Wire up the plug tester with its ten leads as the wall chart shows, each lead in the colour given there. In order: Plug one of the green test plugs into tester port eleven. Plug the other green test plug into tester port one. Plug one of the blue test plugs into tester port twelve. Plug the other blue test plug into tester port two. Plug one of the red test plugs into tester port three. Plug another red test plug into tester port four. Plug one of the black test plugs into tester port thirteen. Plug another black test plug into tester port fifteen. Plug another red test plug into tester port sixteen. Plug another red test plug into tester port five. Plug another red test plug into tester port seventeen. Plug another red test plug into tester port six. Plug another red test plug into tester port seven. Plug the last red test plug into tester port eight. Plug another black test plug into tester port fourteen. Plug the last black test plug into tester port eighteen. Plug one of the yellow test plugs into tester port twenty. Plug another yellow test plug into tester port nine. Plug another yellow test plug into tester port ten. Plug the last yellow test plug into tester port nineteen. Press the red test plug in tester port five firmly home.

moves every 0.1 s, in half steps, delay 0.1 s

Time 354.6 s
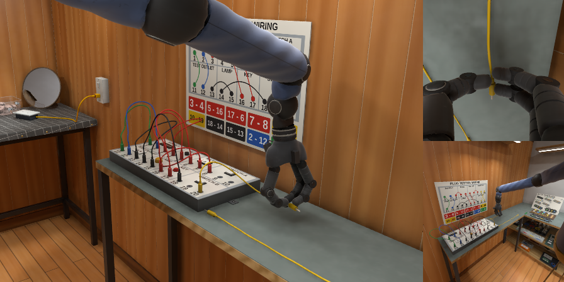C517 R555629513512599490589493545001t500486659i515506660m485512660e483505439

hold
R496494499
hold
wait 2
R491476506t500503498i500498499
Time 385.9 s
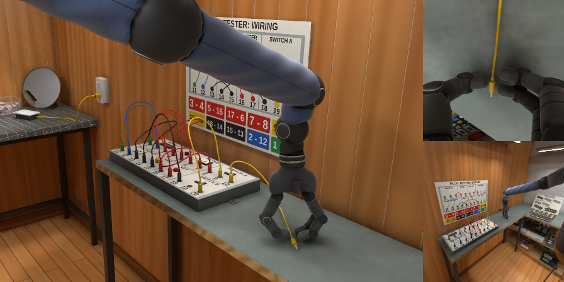C517 R553639486506599486600494505013t500481659i515517659m485517660e481512423

hold
R496500499
Ri500500501
Rt500504500i500497501m500496500
Rt500505500i500496501m500495500
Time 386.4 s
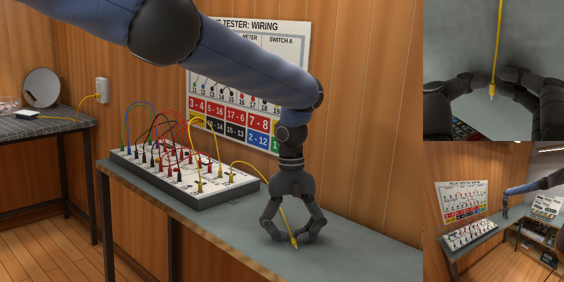C517 R553639486507599486600494505013t500482658i515517659m485517660e481512422

Ri500496501m500495500
Rt500504500i500496501m500495500
Rt500498500i500496501m500500499
Rt500498500i500496501
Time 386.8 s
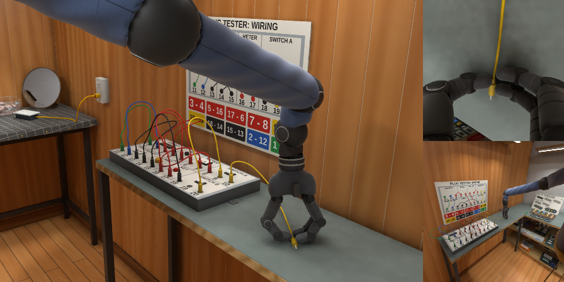C517 R553639486507599487600494505004t500486659i515511660m485513661e481512422

Ri500496501
Ri500496501
Ri500496501m500500501
Ri500496501
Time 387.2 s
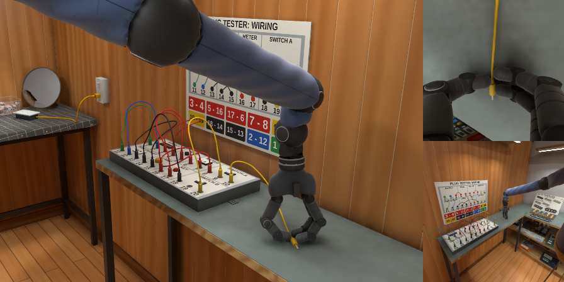C517 R553639486507599487600494505003t500484659i515507659m485513659e481512422

Ri500496501
Rt500503499i500501500m500499499
Rt500505498i500500499m500497498
hold
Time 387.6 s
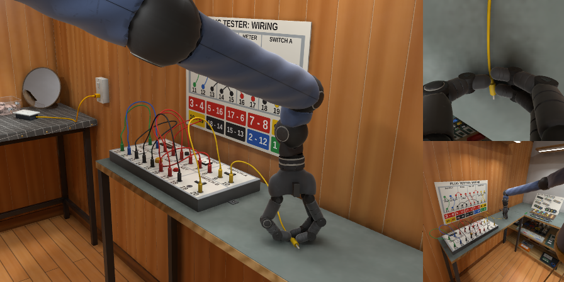C517 R553639486507599487600494505001t500485658i515505659m485513660e481512422

R496498501i500499500
R496490501
R498480500
R498464500t500502499m500498500
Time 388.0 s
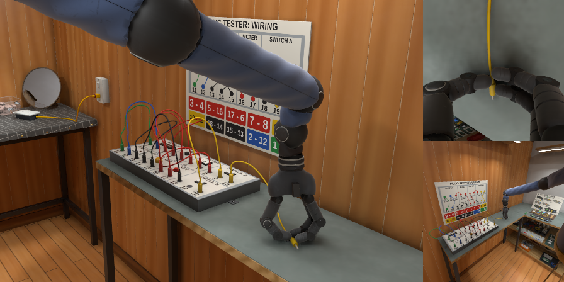C517 R553638486507599486600494505001t500486658i515506660m485513660e481511422

R496452499i500499500
R496450501
R498458502
R498474500
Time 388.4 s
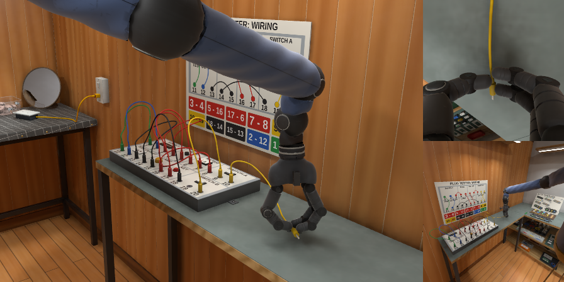C517 R553629486507599486600493505001t500486659i515506660m485513660e482508418

hold
hold
hold
R496496501
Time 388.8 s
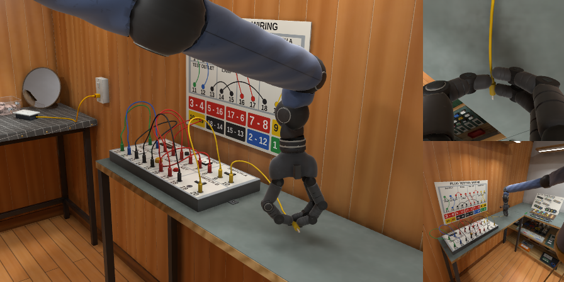C517 R553629486507599486600494505001t500486659i515507660m485513660e482507418

R495492503i500498499
R486476509t500503499
R476458515504500501500m500497499e506484489
R469444518519500502500
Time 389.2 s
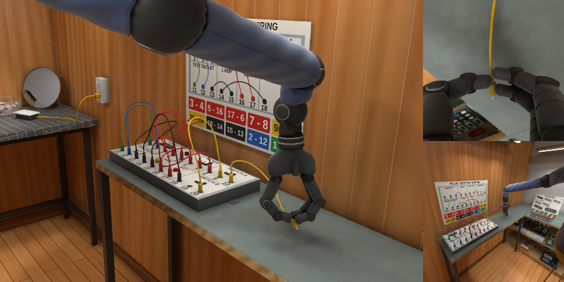C517 R550623488507599489600494505001t500486659i515506660m485513660e483505416

R465438519533500503500t500504498i500497498
R458438517546500505500i500496498m500496498
R451442520552502506500t500505497
R446448523554504505500t500506497i500495498m500495498
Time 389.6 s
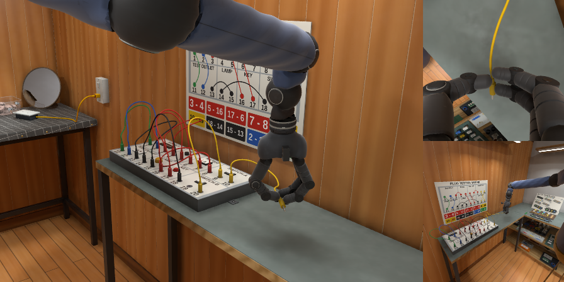C517 R543613493505599515600495503000t500486659i515506660m485513660e478504392

R440454526554504505500
R436464527556506503500t500506496m500494497e441520379
R432470526556508503500t500507496i500495497
R427474525556510503500e431520391
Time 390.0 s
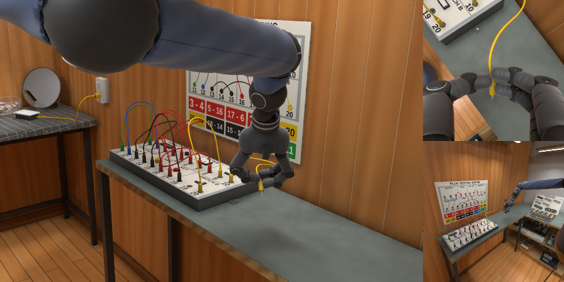C517 R530605499504587549600497497000t500487659i515505660m485512660e467508367

R426478525553514501500e429520400
R426482527551516498500e429524412
R426484527549518498500
R426486529546520497500
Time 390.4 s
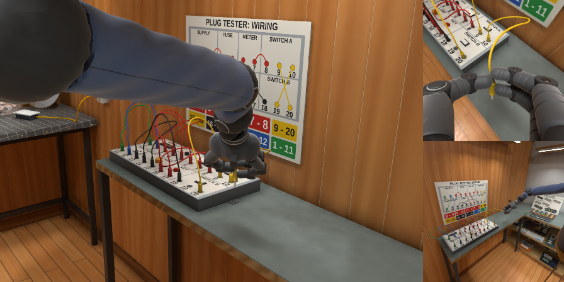C517 R515601505511566575599500485000t500487659i515505660m485512660e454512350

R423490534544522495500
R422492538543526491500
R418496541541530492500
R413500546539534490500e430588498
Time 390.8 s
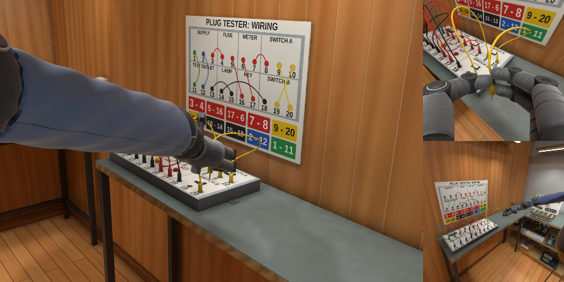C517 R500599513528542586595502469000t500487659i515505660m485512660e440524343

R409504555534540489500
R408508559531544490500
R412518561525544491500e412644569
R420526561518544490500e433630591
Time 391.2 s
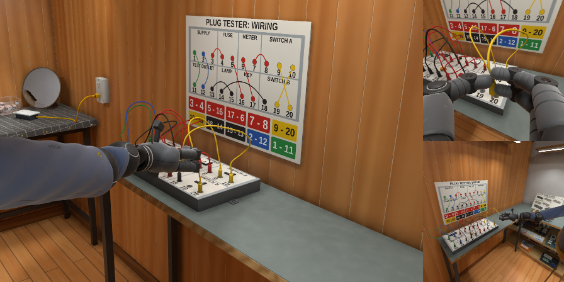C517 R482601525553522582583505445000t500487659i515505660m485512660e425548351

R448546557513546493500e456616617
R480572553511546496500e475602638
R513572553507536496500e479582629
R539552553504520497500
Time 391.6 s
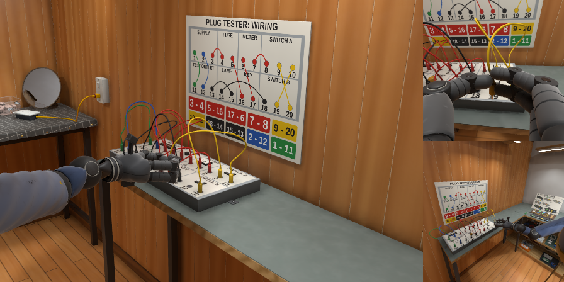C517 R479614538575514564564508424000t500487659i515505660m485512660e419568375

R550530545500510498500
R542512534
R525502522
R508498511
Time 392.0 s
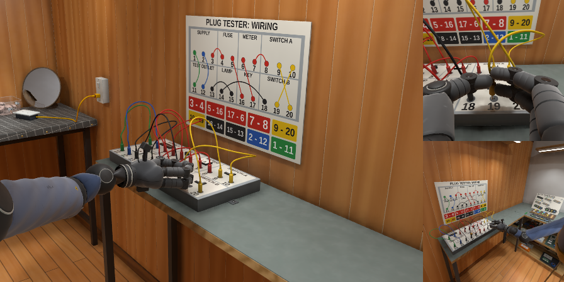C517 R487617544577513563562508422000t500487659i515505660m485512660e419573386

Rt500505497i500497498m500495498
Rt500503498i500498499m500497499
hold
hold
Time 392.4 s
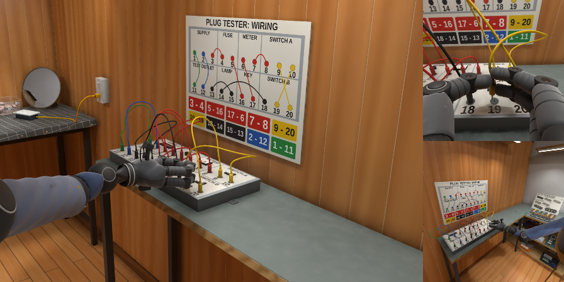C517 R487617544577514562562507422000t500486659i515505660m485512660e419573386

R498500500498500498500
R498502498495500497500
R498502498495500495500
R498502500495498495500
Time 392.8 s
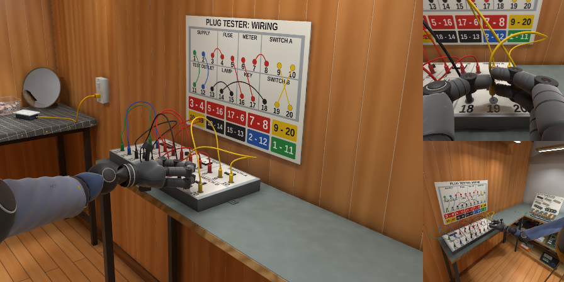C517 R487618544577514562562504422000t500486659i515505660m485512660e419573386

R500504502
R503504504e509496504
R501504504e507498507
R501504504
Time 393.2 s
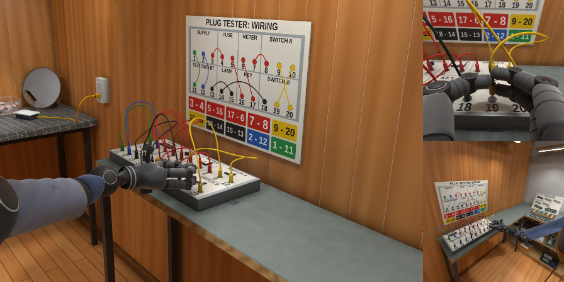C517 R488619544577514563563503422000t500486659i515505660m485512660e420572387

R500504502
R500504502
R498504500
R496504501
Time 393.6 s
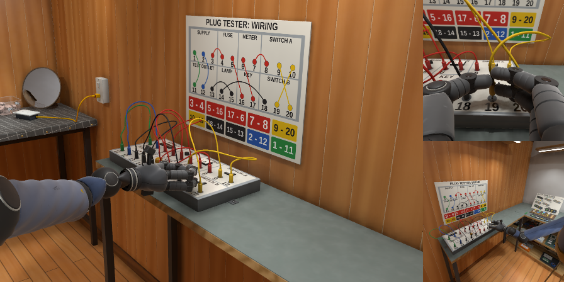C517 R489621545577514563563503422000t500486659i515505660m485512660e420573388

hold
Rt500504498
Rt500505497i500497498m500496498
R498500500m500495498
Rt500507496i500495497m500494497
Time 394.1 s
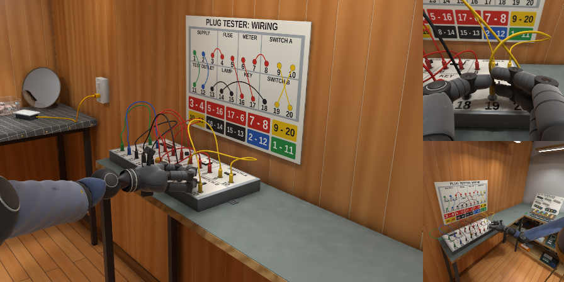C517 R488621545577514563563503422000t500486659i515505660m485513660e419573388

R498504500t500510494i500493496m500492496
R496508501t500512493i500491495m500490495
R496512501
R496512501
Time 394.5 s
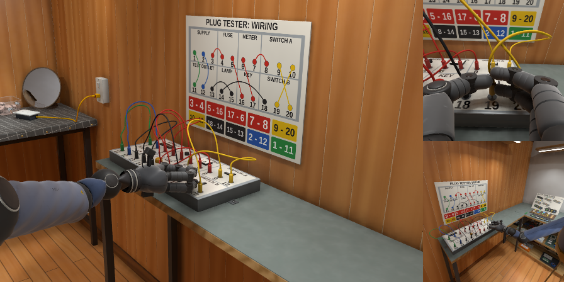C517 R488622544577514563563503422000t500487659i515504660m485513660e419573388

R496512501
R496514501
R496516501
R496518501
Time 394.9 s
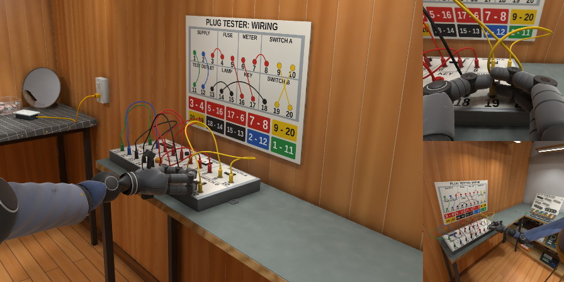C517 R489624544577513563563503422000t500487659i515504660m485512660e419574389

R496514501
R496510499
R496504499498500500500
R496498499
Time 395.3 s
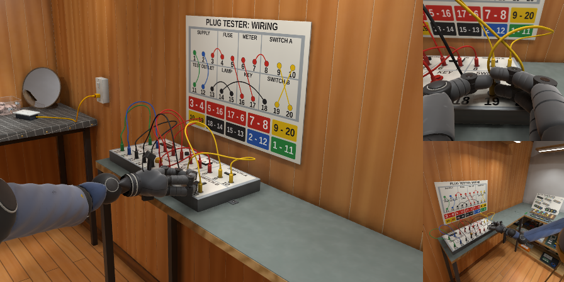C517 R489624545577514562563503422000t500487659i515504660m485512660e418574389

Re506498499
R494498499
hold
hold
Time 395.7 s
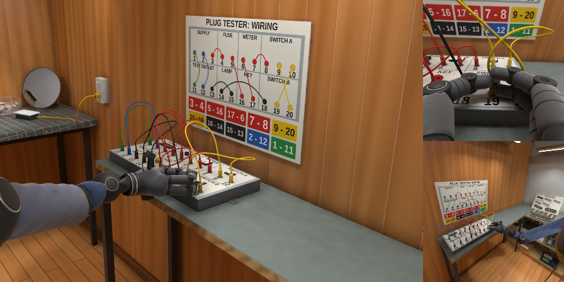C517 R489624545577514562563502422000t500487659i515504660m485512660e419574388

hold
R496498501t500508495i500497497m500493497
Rt500500498i500506499m500500499
Rt500495500i500512500m500504500
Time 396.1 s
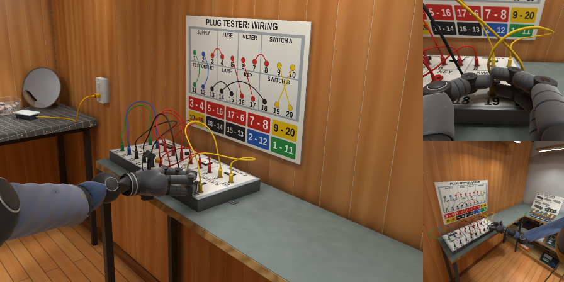C517 R488624545577514562563502422000t500487659i515506660m485513660e419574388

Rt500494500i500512500m500505500
Rt500495500i500509501
R498496500t500498500i500504501m500502500
Ri500501500
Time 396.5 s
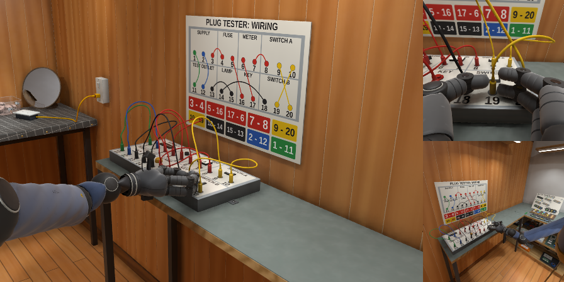C517 R488624545577514562563502422014t500481659i515517660m485517660e419574388

hold
R496496499
R495494497
R491492494
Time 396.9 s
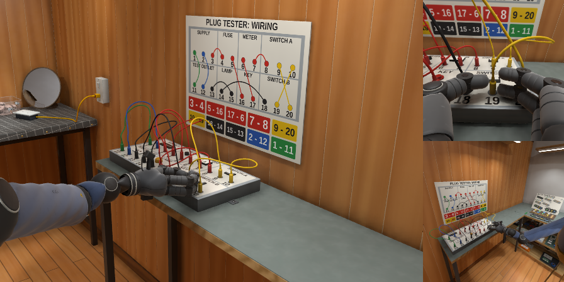C517 R488624544577514562563502422014t500481659i515517660m485517660e419574388

R486488491
R479482488
R476476484
R474476483
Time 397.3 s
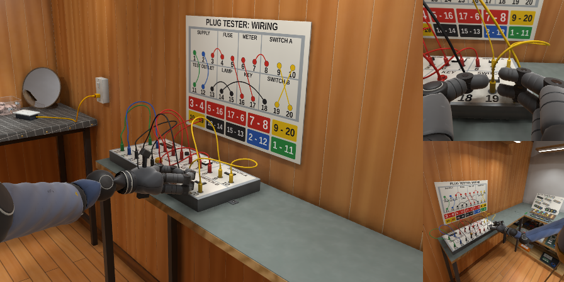C517 R485621541577514562563502422014t500481659i515517660m485517660e418573384

R474474481e500492478
R467470476e498488472
R462466471e493488467
R464468473e492490469
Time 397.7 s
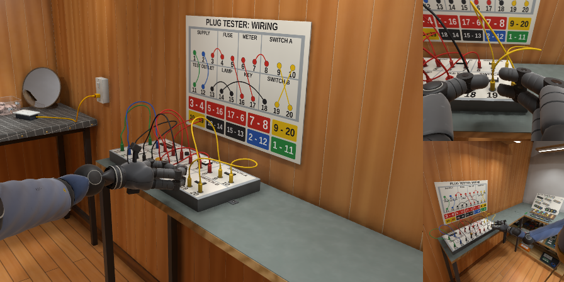C517 R478615536577514562563502422014t500481659i515517660m485517660e417571378

R472476481e493494477
R486486491e498496488
R493494497e499498496
hold
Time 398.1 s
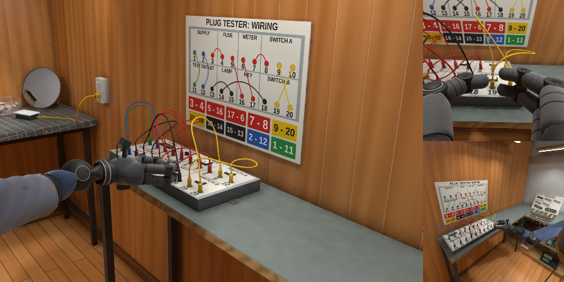C517 R475612533577514562563502422014t500481659i515517660m485517660e416570375

hold
R479486506t500492500i500508500m500508500
R459474510498500500500t500487500i500513500m500513500
R436462515495500505500
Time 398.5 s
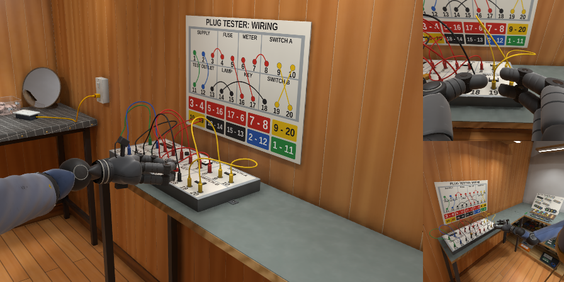C517 R470609535577515562563502422032t500472659i515526660m485526660e414571375

R422454516492500510500e481512506
R410444520485500515500e480516514
R409442523480500522500i500501500e477524525
R413444524477500527500e471532540
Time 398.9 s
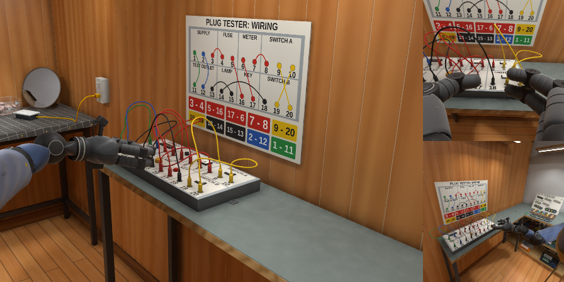C517 R453599538574529561563501422040t500468659i515530660m485530660e409575378

R420450520475500527500e465538558
R430454518475500527500e456544574
R438460517478500525500
R450468514483500518500e417554584
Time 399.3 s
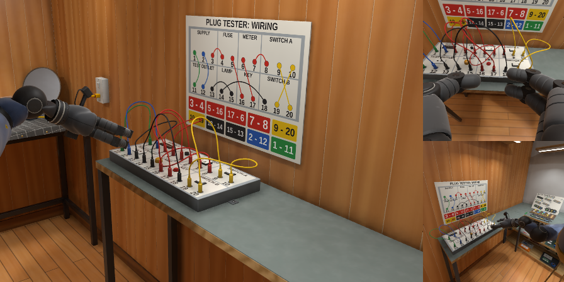C517 R438591542566552555564501423040t500468659i515530660m485530660e400584392

R463478509488502511500e400550573
R478488504e428532545
R492494502498502502500e469512518
Re493504506
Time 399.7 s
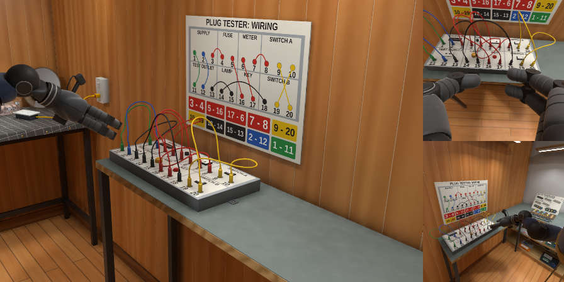C517 R433588543563558552564500423040t500468659i515530660m485530660e386591402

hold
hold
hold
R491490506496492478500t500494503i500508506m500508506e471502479
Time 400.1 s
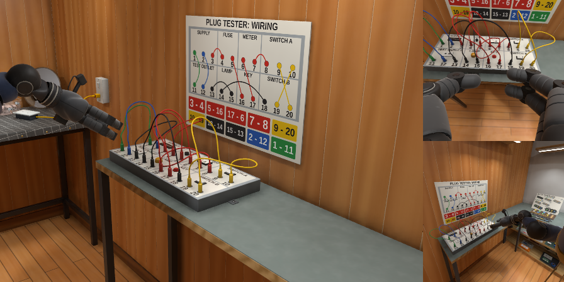C517 R434588543563558552563500423040t500468659i515530660m485530660e386591402

R488482511492482459500t500491511i500516518m500516518e473496457
R482478514492474449500t500483516i500518516m500518516e521478434
R487476515493466444500e586456421
R491474516492458442500e619438411
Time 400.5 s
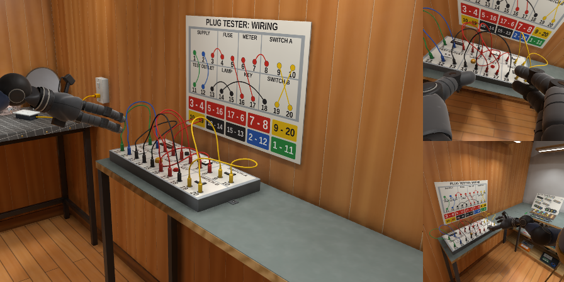C517 R432584545570540560571473435075t500452675i515549677m485549678e388588392

R493474518493452444500e628422407
R492474520494448448500e636404405
R492474520494442450500t500499500e645388410
R494474522495438454500e650372417
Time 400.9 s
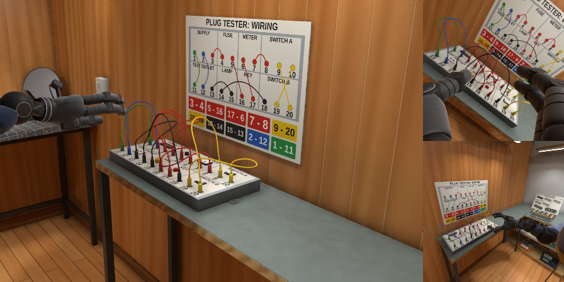C517 R431578550556519580572442463078t500449676i515550678m485550678e413572376

R498474521496434458500e649362429
R502476520497432464500e638358444
R506482519498432472500e623366461
R508486521500434480500e609378482
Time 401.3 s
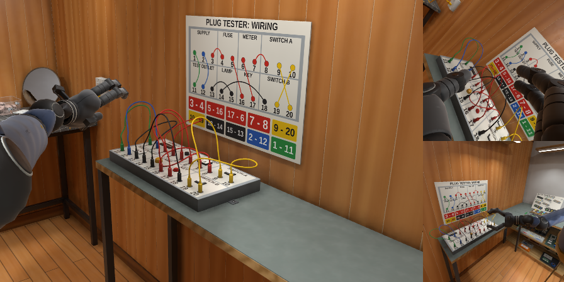C517 R431573555515510598562422498079t500448677i515550678m485550678e439547366

R512488520501434485500
R515488522498434492500
R522488528487438495500e573432540
R530486539476442493500e563456561
